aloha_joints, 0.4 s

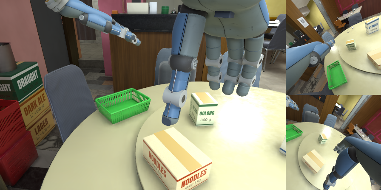R joints 145 -7 -55 112 -97 51 87, 585 -586 361, -1 1 -100, 100 -8 -1, 154, tips 26 -17 196, 37 167 198, 7 168 200, -22 168 194. L joints 128 2 61 94 81 52 -93, 698 -154 338, 10 -4 -99, -97 21 -11, 43, tips 92 -165 119, 46 -224 160, 8 -245 162, -31 -231 155. Torso joints 253. Camera 275 -702 515, 69 58 -44, 64 -77 0
[2.229, 0.042, 1.063, 1.632, 1.420, 0.907, -1.630, 0.28, 0.092, -0.165, 0.119, 0.046, -0.224, 0.160, 0.008, -0.245, 0.162, -0.031, -0.231, 0.155, 2.532, -0.120, -0.960, 1.950, -1.686, 0.896, 1.521, 1.00, 0.026, -0.017, 0.196, 0.037, 0.167, 0.198, 0.007, 0.168, 0.200, -0.022, 0.168, 0.194, 0.253]

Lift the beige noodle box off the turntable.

[2.097, 0.037, 1.011, 1.785, 0.945, 0.763, -1.366, 0.28, 0.092, -0.166, 0.119, 0.047, -0.229, 0.154, 0.008, -0.245, 0.163, -0.031, -0.231, 0.155, 2.452, -0.173, -0.854, 1.992, -1.492, 0.777, 1.524, 1.00, 0.026, -0.017, 0.196, 0.037, 0.167, 0.199, 0.007, 0.168, 0.200, -0.022, 0.168, 0.194, 0.253]
